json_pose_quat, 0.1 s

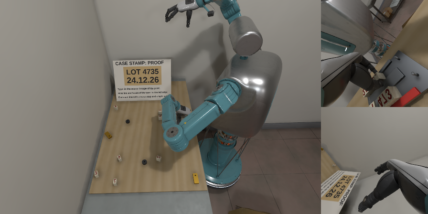R 444 66 584, 43 -12 -89, 76 58 29, 96, tips 15 -12 123, 21 106 124, 4 106 125. L 284 207 53, 17 -23 -96, 80 60 0, 15, tips 16 -25 125, 15 -66 126, 7 -44 66. Base. Camera -25 899 925, 40 -57 -72, -82 -57 -1
{"right": {"position": [0.444, 0.066, 0.584], "rotation": [0.227, 0.458, 0.858, 0.050], "gripper": 0.096, "thumb": [0.015, -0.012, 0.123], "index": [0.021, 0.106, 0.124], "middle": [0.004, 0.106, 0.125]}, "left": {"position": [0.284, 0.207, 0.053], "rotation": [0.127, 0.443, 0.885, -0.066], "gripper": 0.015, "thumb": [0.016, -0.025, 0.125], "index": [0.015, -0.066, 0.126], "middle": [0.007, -0.044, 0.066]}, "base": [0.000, 0.000, 0.000]}

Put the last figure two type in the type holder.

{"left": {"gripper": 0.023, "thumb": [0.016, -0.021, 0.125], "index": [0.015, -0.071, 0.125], "middle": [0.007, -0.045, 0.070]}}
